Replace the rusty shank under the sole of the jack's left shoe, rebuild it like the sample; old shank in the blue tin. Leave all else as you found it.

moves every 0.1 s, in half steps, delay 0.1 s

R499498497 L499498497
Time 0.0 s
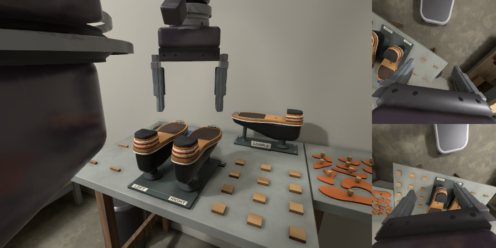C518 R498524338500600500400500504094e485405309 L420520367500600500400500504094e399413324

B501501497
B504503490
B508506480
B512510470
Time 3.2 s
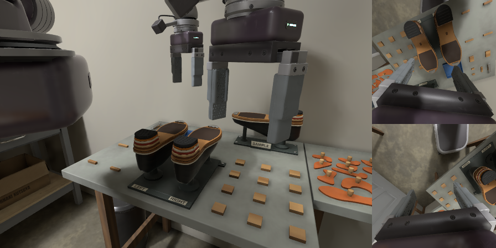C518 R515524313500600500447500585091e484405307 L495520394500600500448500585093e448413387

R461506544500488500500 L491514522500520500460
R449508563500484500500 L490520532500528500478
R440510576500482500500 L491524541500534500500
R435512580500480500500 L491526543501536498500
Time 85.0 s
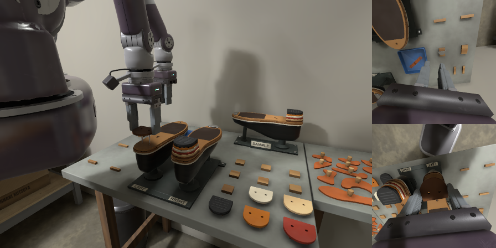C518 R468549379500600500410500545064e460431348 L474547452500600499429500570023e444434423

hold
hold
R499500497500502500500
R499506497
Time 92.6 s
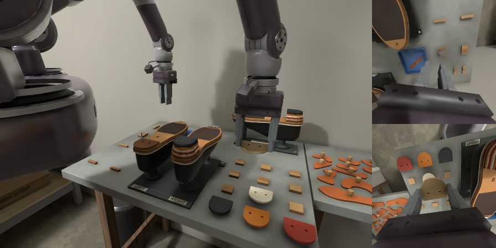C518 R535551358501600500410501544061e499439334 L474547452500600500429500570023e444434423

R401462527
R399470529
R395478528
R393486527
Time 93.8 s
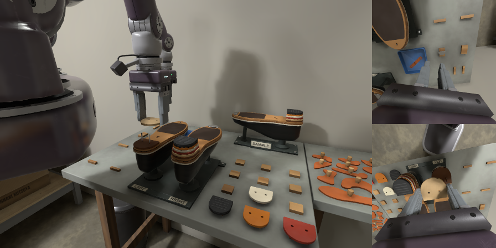C518 R472543378501600499410501544061e462426343 L474547452500600500429500570023e444434423

R485532500
R497516497
hold
R499498497
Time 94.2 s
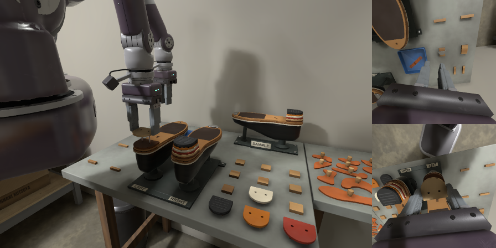C518 R468550379500600500411500545061e460431348 L474547452500600499429500570023e444434423

hold
hold
R500500500
R501502503
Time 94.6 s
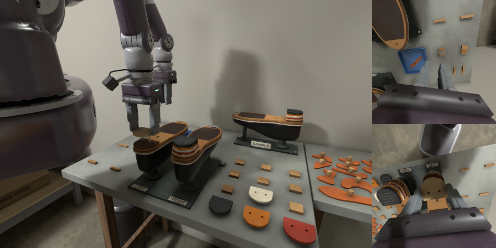C518 R468550379500600500411500545061e460431348 L474547452500600500429500570023e444434423

R500504500
R499506497
R499510497
R499510497
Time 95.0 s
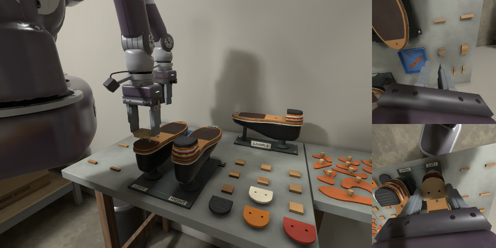C518 R468551380500600500411500545061e461432349 L474547452500600500429500570023e444434423

R501506498
hold
hold
R499508497
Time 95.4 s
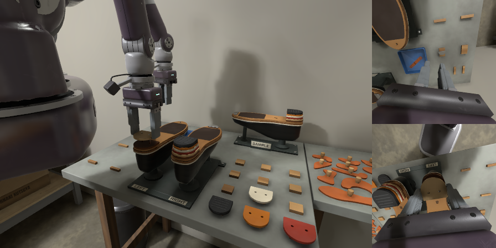C518 R468552380500600500411500545061e461433350 L474547452500600500429500570023e444434423

R499518497
R501524498
R501522498
R499512497
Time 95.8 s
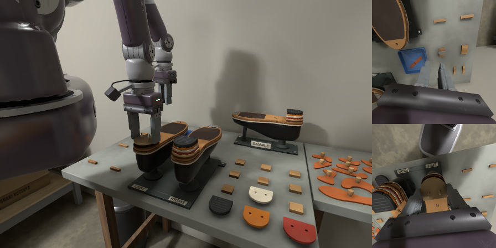C518 R468556380500600500411500545061e461435352 L474547452500600500429500570023e444434423

R499504497500500500513
hold
R499498497
R499488497
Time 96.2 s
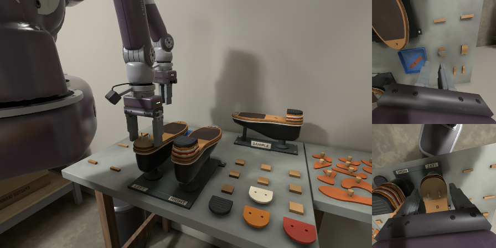C518 R468558380500600500411500545074e461437353 L474547452500600499429500570023e444434423

R499476497
R501456498
R506440495
R529434482
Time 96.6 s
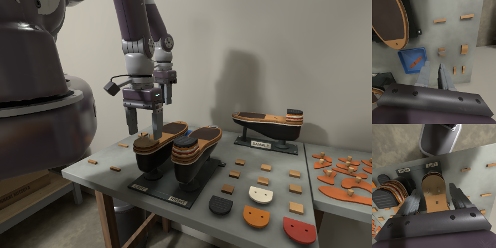C518 R468551380500600500411500545074e461433350 L474547452500600499429500570023e444434423

R557442466500498500500
R582466454
R594490448
R599500445
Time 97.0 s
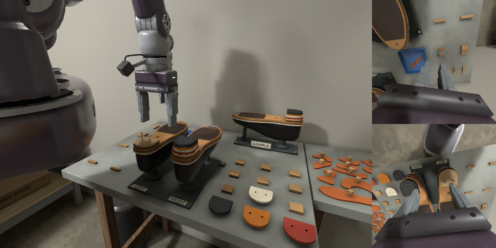C518 R483541371499600500410499544074e468425339 L474547452500600500429500570023e444434423

R599502445
R597504445
R597508445
R599514445
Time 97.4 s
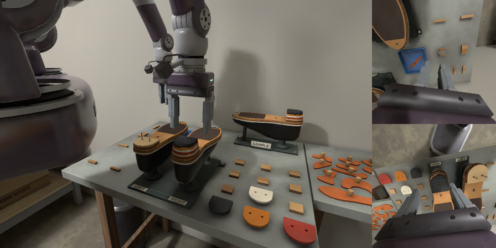C518 R501542361499600500410499544074e477425334 L474547452500600500429500570023e444434423

R597522445501502498497
R595532446
R592540449499500497500
R589550451
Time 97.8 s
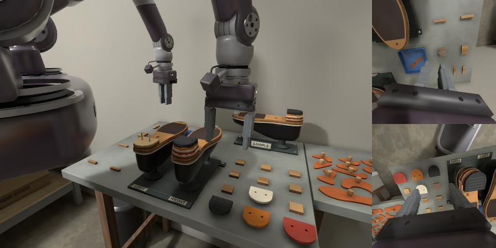C518 R522548349499600501411498545071e490430329 L474547452500600500429500570023e444434423

R585556451
R582562453
R581564456
R577568455
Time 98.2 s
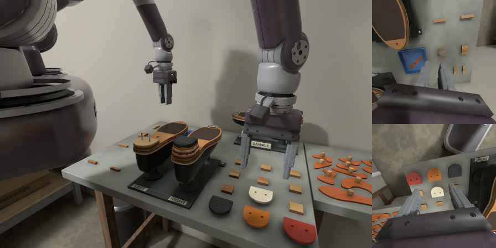C518 R540560340499600500410499544071e505442326 L474547452500600500429500570023e444434423

R572572458
R559580466
R541584475
R524568484
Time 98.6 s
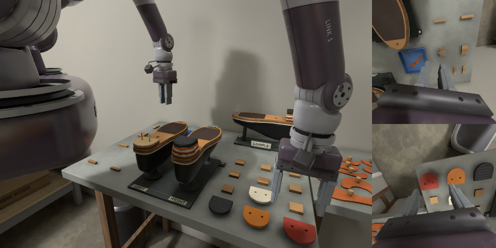C518 R554578331499600500410499544071e519462321 L474547452500600500429500570023e444434423

R508546494
R499522497
R496506499
R498500499501500498500
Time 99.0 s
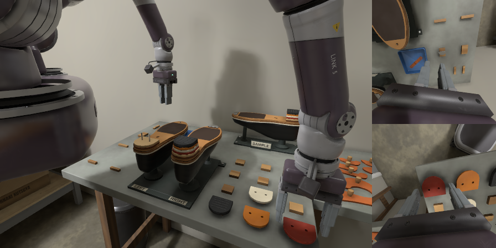C518 R556584330499600500410500544071e520468321 L474547452500600500429500570023e444434423

hold
hold
R499512497
R499522497
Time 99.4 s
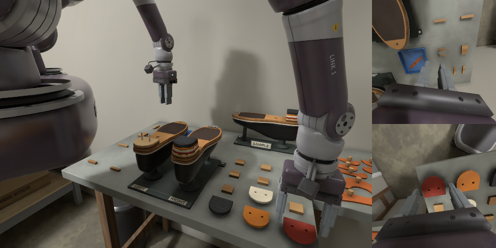C518 R556584330500600500410500544071e520468321 L474547452500600500429500570023e444434423

R501518498
hold
R498500499
R496498499501500498460
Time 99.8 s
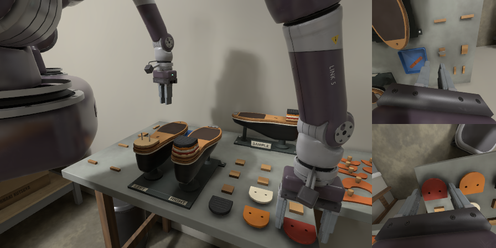C518 R556588330500600500410500544071e521471321 L474547452500600500429500570023e444434423

R496498499500500500460
R498498499500500500460
R500498500500500500490
R498496499500500500490
R498484499500500500490
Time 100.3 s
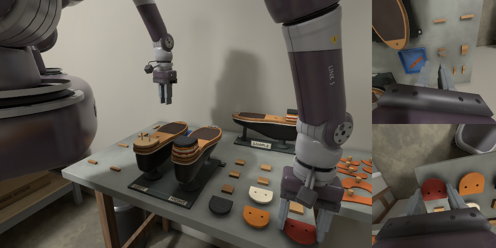C518 R556588330500600500410500544059e521471321 L474547452500600500429500570023e444434423

R498466499
R491440503
R481418509
R463410518
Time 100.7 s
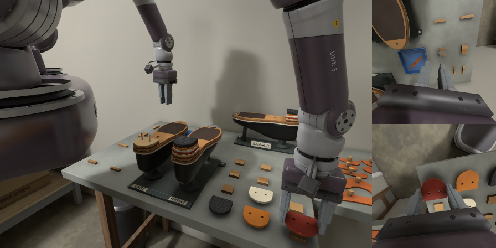C518 R555581331500600500410500544059e519465321 L474547452500600500429500570023e444434423

R445416527
R430424535
R425430539
R422436540
